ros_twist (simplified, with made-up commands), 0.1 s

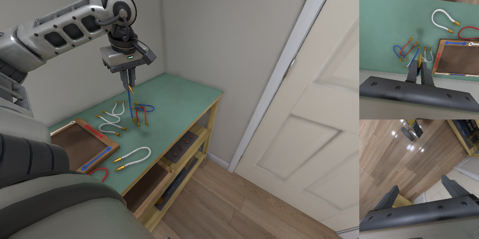R 300 -290 1054, 0 0 -100, 56 83 0, 110. L 348 427 1093, 4 28 -96, -99 16 0, 11. Base. Head 35 41. Camera 109 48 1300, 61 44 -66, 58 -81 0

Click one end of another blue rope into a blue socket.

right_twist: {linear: {x: 0.000, y: 0.000, z: 0.000}, angular: {x: 0.00, y: 0.00, z: 0.00}}
right_gripper: {position: 0.110}
left_twist: {linear: {x: -0.005, y: 0.006, z: 0.001}, angular: {x: 0.00, y: 0.00, z: 0.00}}
left_gripper: {position: 0.000}
cmd_vel: {linear: {x: 0.000, y: 0.000}, angular: {z: 0.33}}
head: {pan: 0.00, tilt: 0.00}
